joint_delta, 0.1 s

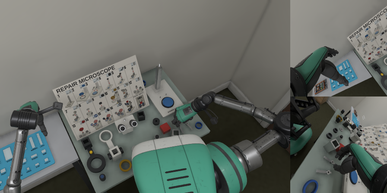R joints 47 99 -50 125 122 -49 -74, 387 -284 50, 14 -1 -99, 12 99 1, 21, tips 15 28 125, 23 64 126, 6 64 126, -10 41 66, -22 39 60. L joints 104 61 -53 101 75 -98 33, 540 296 341, 0 0 -100, -100 0 0, 96, tips 15 12 123, 21 -106 124, 4 -106 125, -13 -107 122, -28 -104 102. Torso joints 178. Base. Camera -44 184 1229, 47 -27 -84, -48 -88 2

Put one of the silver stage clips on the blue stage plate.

R499499499500498502501495t500503499i500498499m500498500r500500500l500500500 B500500500
